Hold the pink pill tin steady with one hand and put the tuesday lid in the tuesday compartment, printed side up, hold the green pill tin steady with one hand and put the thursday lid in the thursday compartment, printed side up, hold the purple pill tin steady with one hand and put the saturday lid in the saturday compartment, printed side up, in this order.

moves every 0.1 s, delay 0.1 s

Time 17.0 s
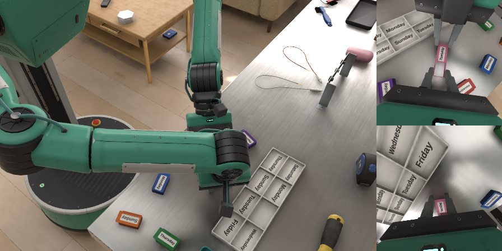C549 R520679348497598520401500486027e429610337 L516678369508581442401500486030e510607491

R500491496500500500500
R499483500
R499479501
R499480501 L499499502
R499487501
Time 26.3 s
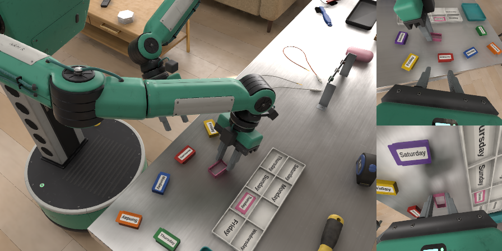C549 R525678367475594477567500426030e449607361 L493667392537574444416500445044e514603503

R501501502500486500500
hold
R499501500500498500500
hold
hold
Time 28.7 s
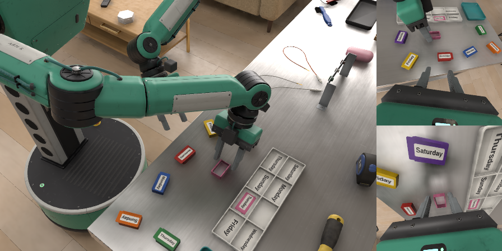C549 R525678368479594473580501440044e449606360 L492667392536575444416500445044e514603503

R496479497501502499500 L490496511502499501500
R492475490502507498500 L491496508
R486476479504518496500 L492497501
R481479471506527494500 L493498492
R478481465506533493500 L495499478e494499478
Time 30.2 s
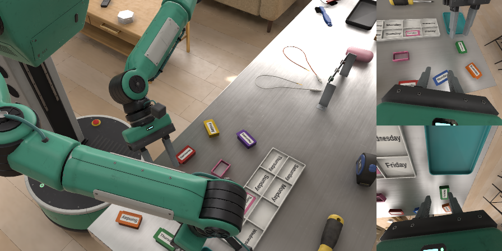C549 R497670316467592521449501414044e427606335 L488666354537575445417500444044e500605470

hold
L499499501
R499499501
hold
hold
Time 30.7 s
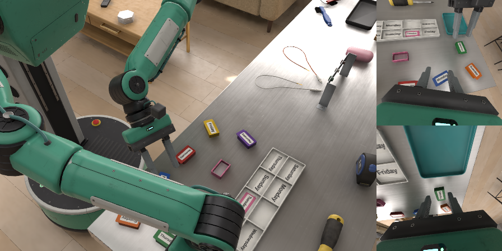C549 R495671314467591523444500417044e427608335 L488666354537575445417500444044e500605470

hold
L500498503
R499498502
hold
R499498502
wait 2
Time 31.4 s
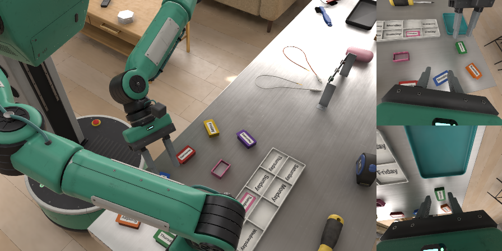C549 R496671314466591523445500417044e428607335 L488666354537575445417500444044e500605470

R496501503
R492505505
R491511506
R492515505
R495513504 L500499502
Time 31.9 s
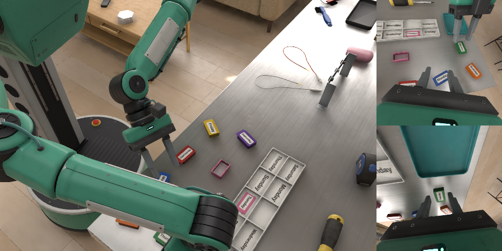C549 R493675315466591523445500417044e424608333 L488666354537575445417500444044e500605470

R498509503
R499504502
hold
hold
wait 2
R499499502500500500479
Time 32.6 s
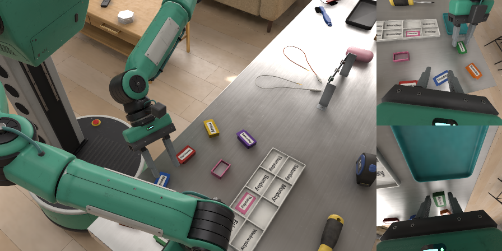C549 R492678315466591523445500417044e423611332 L488666355537575445417500444044e500605470

hold
hold
R499498501
hold
hold
R499495502 L498499495
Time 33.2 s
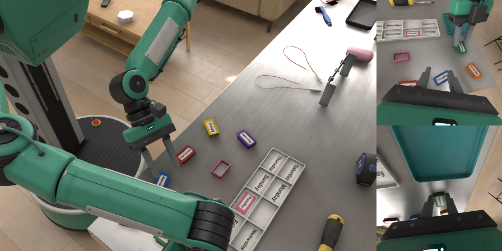C549 R492679315466591523445501417030e423611332 L488666355537575445417500444044e500605470

R499491502500501500500 L496499488
R499488502500502500500 L493498478
R499487503500504500500 L491497471
R500490506500510501500 L490498469
R501494510500516501500 L492498473
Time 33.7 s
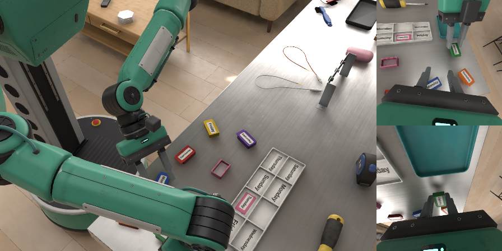C549 R492674316468591525440500420030e423609331 L485666343537575445417500444044e494606463

R501498512500519500500 L495498483
R501499512500520500500 L497498492
R501498510500516500500
R501498507500510500500
R500499504500505500500
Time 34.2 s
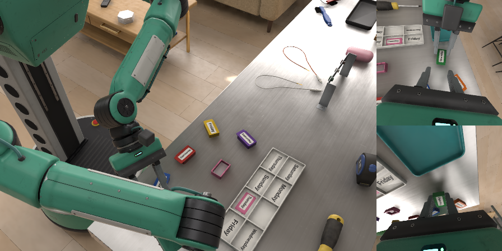C549 R494673321476591534418500442030e418609328 L483665336537575445417500444044e488608455

R499499502
hold
hold
L503502495500501500500
L507507489
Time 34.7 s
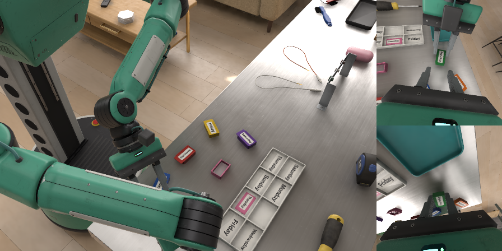C549 R493673321477591534417500445030e417609328 L483666336537575445417500444044e488608455

L508513489
L506516492499500499500
L503513496
L500508500
hold
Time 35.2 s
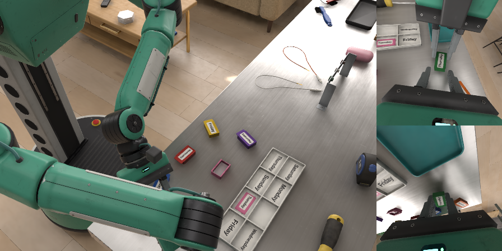C549 R494673321477591534417500445030e417609328 L487673331537574444417500445044e483613452

hold
L500499501
hold
L499499501500500500477
hold
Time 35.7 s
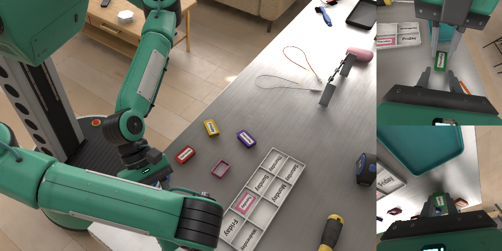C549 R494673321477591534417500445030e417609328 L487674331537574444417500445043e483614452

L499498502
hold
hold
hold
L498499505
L495499508
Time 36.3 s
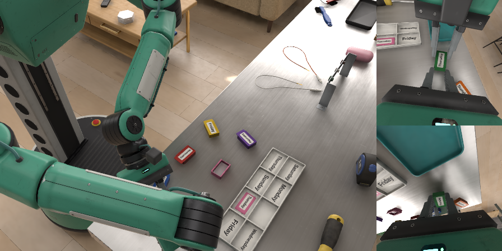C549 R494673321477591534417500445030e417609328 L487674331537574444417500445027e483614452

L492498513
L489498517e509495508
L488499520
R499498501 L488500519
L491499514
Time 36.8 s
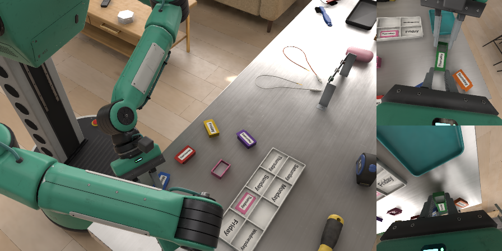C549 R494673321477591534417500445030e417610328 L482673339537574444416500445027e488612456

R499500501 L493499510
R499504501 L496496506
R499509502499500500500 L499493502
R499511502 L500491501
R499510501 L499492501
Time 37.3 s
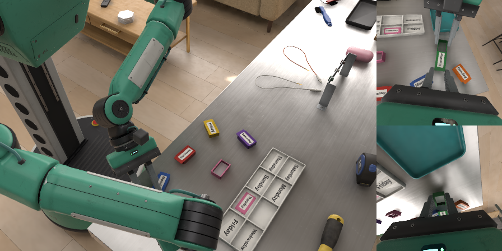C549 R494676321477591534417500445030e417611328 L479672342537574444417500445027e490610458

R499505501 L499494502
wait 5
R499499501
hold
R499499501
hold
hold
L508499505502504500500
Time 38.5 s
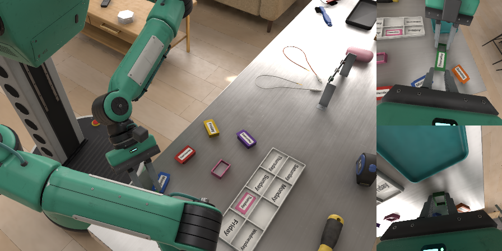C549 R493679321477591534417500445030e417612328 L479670342537574444417500445027e490609458

L520499509504509499500
L536498516506515499500
L547498522509520498500
L553497524510523497500
L555497524510523496500
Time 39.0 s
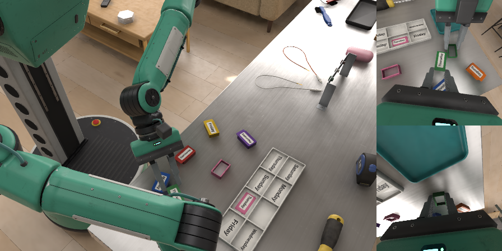C549 R493679321477591534417500445030e417612328 L493670348527579445407507464027e498607468

L555497525509523495500
L555498525509523494500
L555498525508523493500
L554498525508523492500
L554498525507522491500
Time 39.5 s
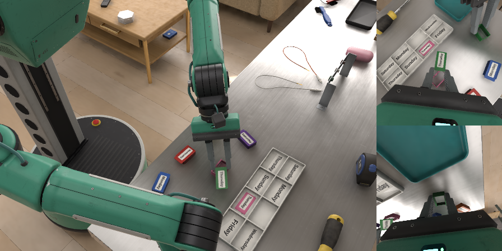C549 R493679321477591534417500445030e417612328 L524669360512586450402519508027e505607480

L554497524506522491500
L553497524505522490500
L550498523504520491500
L538499519503515493500
L524499513502510494500
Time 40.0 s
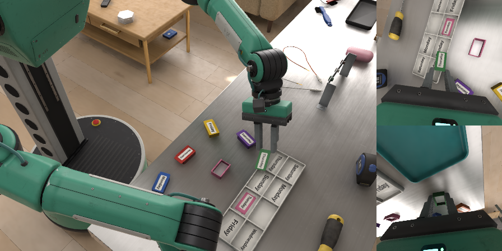C549 R493679321477591534417500445030e417612328 L554669373507589456418531548027e505611480

L511498507501506496500
L502498503500502499500
hold
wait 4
L498498502
hold
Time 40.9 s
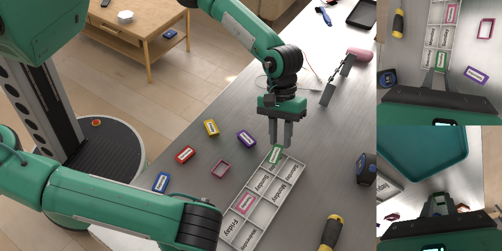C549 R493679321477591534417500445030e417612328 L560669376507590456425534556027e504611478

hold
hold
L499501501
L500503500499500500500
L500507500
L499510501499501500500
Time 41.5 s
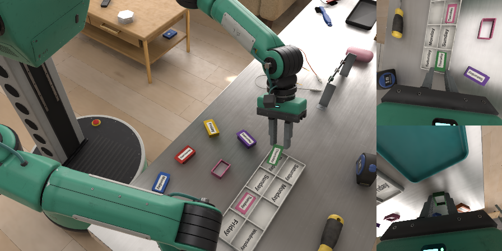C549 R493679321477591534417500445030e417612328 L560669375507589456425534556027e504612477

L498509502
L498505502
L499501502
hold
hold
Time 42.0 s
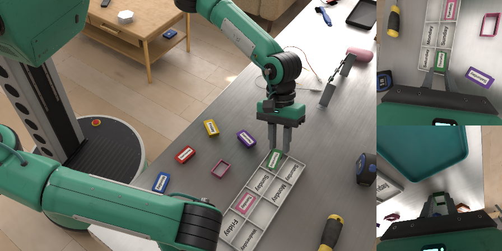C549 R493679321477591534417500445030e417612328 L561674375507589455425534557027e503614476

L498498502500500500510
L498498502500500500509
hold
hold
hold
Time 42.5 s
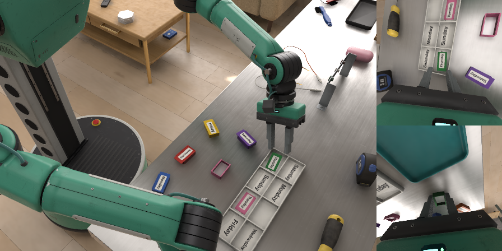C549 R493679321477591534417500445030e417612328 L561673375507589455425534557036e503614476

hold
R499499501500500500514 L499496502500500500508
L498493502500499500500
L497490503501496500500
R499497502 L495490504502492500500
R499491502 L492493507505484501500
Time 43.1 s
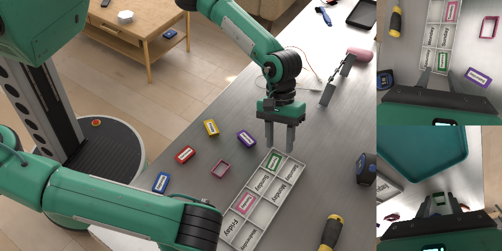C549 R493679321477591534417500445044e417612328 L560671375508590456424534555044e504613477

R499484503 L488497510508475503500
R501480509497498498500 L485499510509471505500
R504479517493495495500 L484500510509469506500
R510484533486489489500 L485499511508469506500
R515491549480485484500 L485499511508470507500
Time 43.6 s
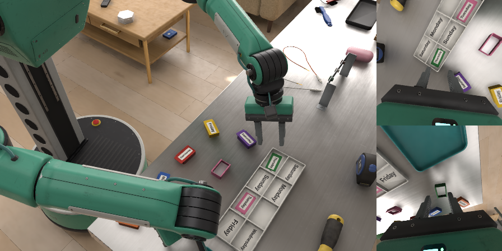C549 R494671324479594528419500442044e414608326 L554670379517595475404522520044e504606477

R518494560478482480500e493483497 L485499511507471508500
R519495562479481476500 L485500511506470509500
R519496563480480474500 L485501511505470510500
R519496563481480473500 L484501510504471510500
R520495563484480472500 L487500509503477508500
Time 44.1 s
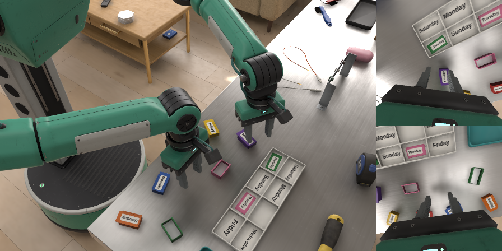C549 R504668354516598488442500418044e411600324 L547671384509599496406507466044e500605470

R520495563486480470500 L492499507502484506500
R520496562488480469500e517516509 L495499504501492503500
R519496560491481470500e516522510 Le496502496
R515496549494484476500e513524509
R509498533497489483500e508522507
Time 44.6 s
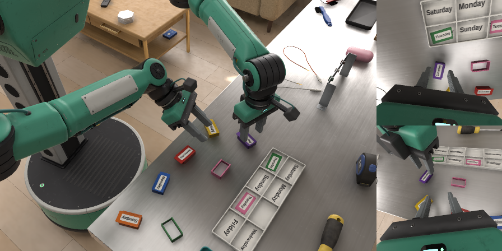C549 R515666388570569483476500403044e419605329 L543671386500600500418500443044e498606468

R505499516499495490500e503514503 L499499502
Re502505502
R500499501
hold
hold
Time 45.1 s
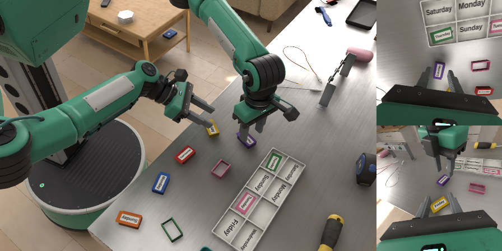C549 R517666397582556489486500401044e421611330 L543671386500600500417500444044e499606468

hold
hold
R500500500
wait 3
L499503502
L499507501
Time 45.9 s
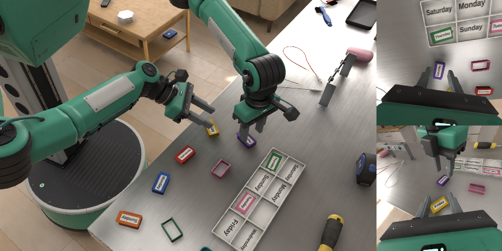C549 R518666397582556489486500401044e421611330 L543671386500600500417500444044e499606468

L499513501
L498517501
L499515501
L499509502
L498504502
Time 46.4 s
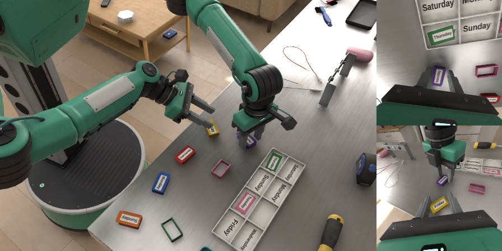C549 R518666397582556489486500401044e421611330 L543679386500600500417500444044e497610467

hold
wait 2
L499499502499501500479
hold
L499498502500500500500
L499498502
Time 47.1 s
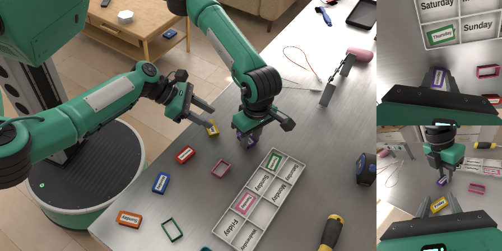C549 R518666397582556489486500401044e421611330 L543680386500600500417500444030e497611467

hold
L499499502500500500493
hold
hold
hold
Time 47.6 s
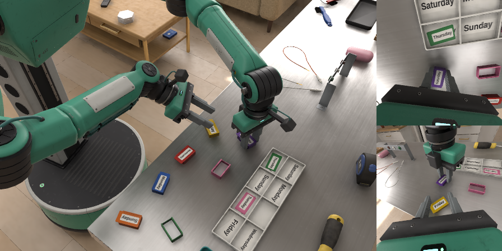C549 R518666397582556489486500401044e421611330 L543680386500600500417500444030e497611466

L499495502
L499490502
L498486503500498500500
L498485504500495500500
L497489506499489500500
L496494508499482500500
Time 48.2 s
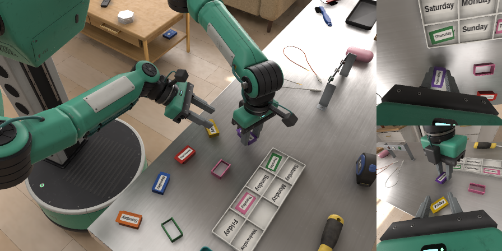C549 R518666397582556489486500401044e421611330 L543675386500600500419500441030e498608468

L496498510500477500500
L495499511500475501500
L495499511500475500500e506496511
L495499510500475500500e505496508
L496499510500475500500
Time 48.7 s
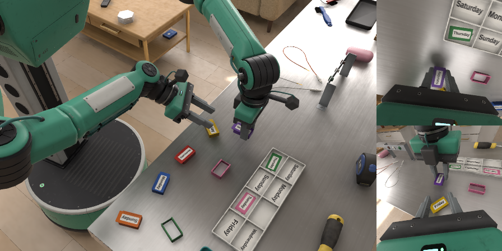C549 R518666397582556489486500401044e421611330 L541674390500600500450500413030e503606476

L496499510500476500500
L497498508500482500500
L497499505500488500500
L498499503
L499499502
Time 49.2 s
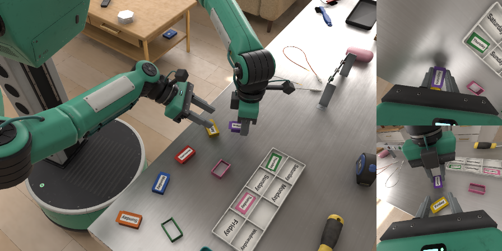C549 R518666397582556489486500401044e421611330 L539674394500600500485500401030e506604481

hold
hold
R503500501
R507502500
R514504500
R519505500499499500500
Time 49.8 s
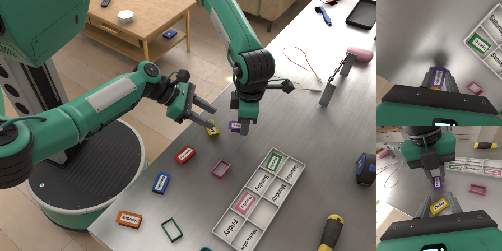C549 R519667396582556489486500401044e421611331 L539674394500600500486500401030e506604481

R519506499e510502508 L499499502499499500500
R517506499e509501507
R511506500 L499499501500500500500
R505506501
R501505500
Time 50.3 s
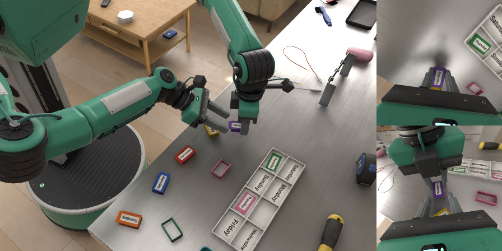C549 R529671396582556489487499401044e426613334 L539674394500600500487500401030e506604481

R499505501
R499504501
R499503501
hold
hold
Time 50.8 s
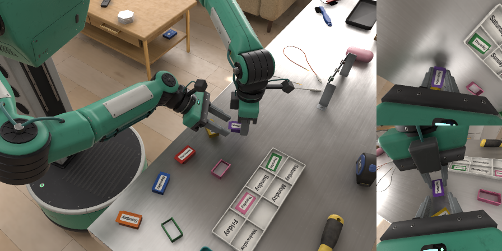C549 R529673396582556489487500401044e426615335 L539674394500600500487500401030e506604481

hold
hold
R500499501500500500477
hold
hold
hold
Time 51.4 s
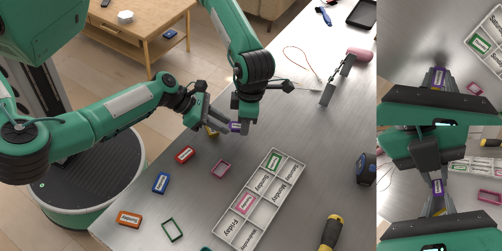C549 R529674396582556489487500401027e426615335 L539674394500600500487500401030e506604481

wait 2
R495499502
R491499502
R485498503
R481499503e493498494
R478499503
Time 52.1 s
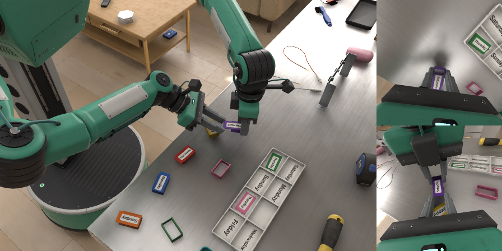C549 R524673396582556489487500401027e424616334 L539674394500600500487500401030e506604481

R479499503
R484499503
R489499503
R495497502
R498495502
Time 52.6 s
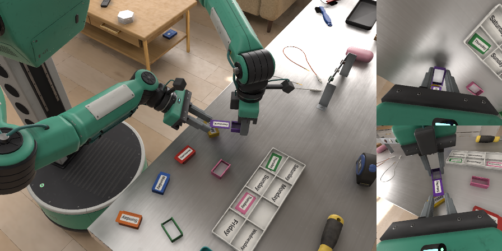C549 R516673397582556489487500401027e421616331 L539674394500600500487500401030e506604481

R499493501
R499493501
R500495501
R500497501
hold
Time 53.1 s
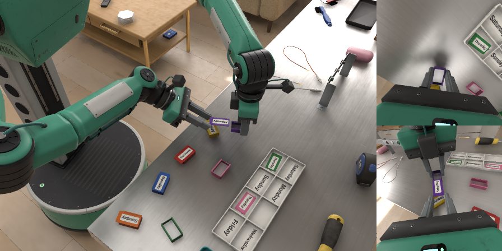C549 R516671397582556489487500401027e420615330 L539674394500600500487500401030e506604481

hold
R504499493499497501500e497492497
R511499483499493503500e492485493
R520499470497487505500e488476490
R526499460496482507500e490468492
R529497456495480508500e497458499 Le499500496
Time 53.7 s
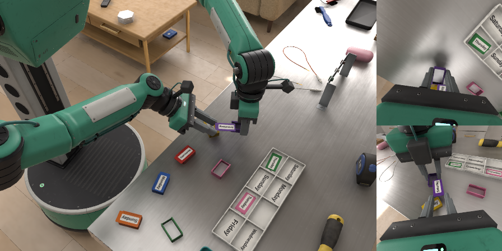C549 R521671390580559496498497400027e417608328 L539674394500600500487500401030e506604481

R529496457495481507500e509450509
R521497471496486504500e514458514
R510494487498494501500 L500497502
hold
hold
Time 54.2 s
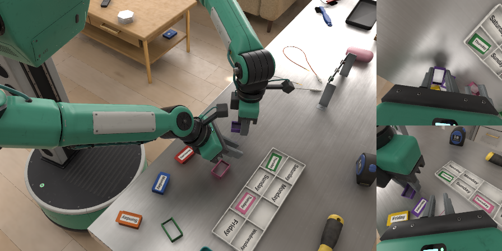C549 R533670372573567513526491404021e419588330 L539674394500600500487500401030e506603481

hold
R495500502499504505523e504499503 L501499502499497502500
R489500503499509511500e506496505 L504499502498493504500
R484500506499516518500e515485514 L508499502496488507500
R480502509500522525500 L511499502495483510500
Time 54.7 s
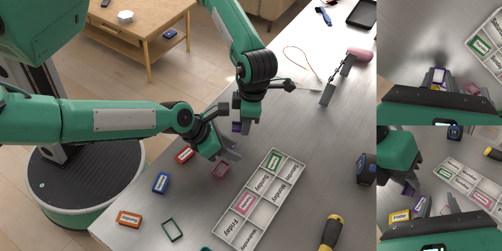C549 R531670372568573508520492402044e419587331 L540674394497600499492498400030e506604481

R482502514502525529500 L513500504494481510500
R486503520504525530500 L513500503493481510500
R493503526507524529500 L513499502492482509500
R498502530509523527500 L511499502492483508500
R500501526508518521500 L508500502493486506500
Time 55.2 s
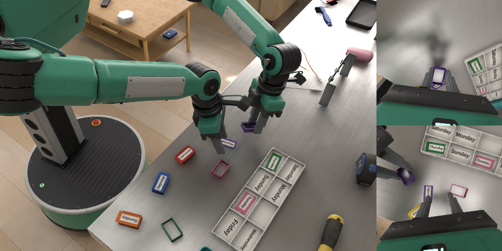C549 R524672380523597493479498402044e435581345 L547674395482597483527488404030e506609482

R501500519506512514500 L505501502495491504500
R500499510 L501502501497496502500
R499499503501501502500 L499502501
L498501501
L499500501
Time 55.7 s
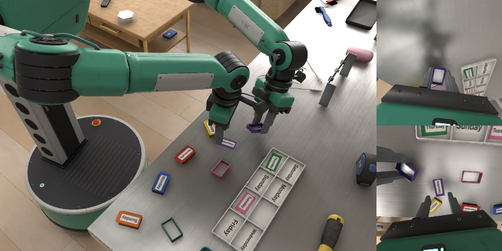C549 R524673388500600500460500408044e443586354 L550675395478594472542483411030e508612486

L499500501
hold
hold
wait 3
R498499499 L498499500
hold
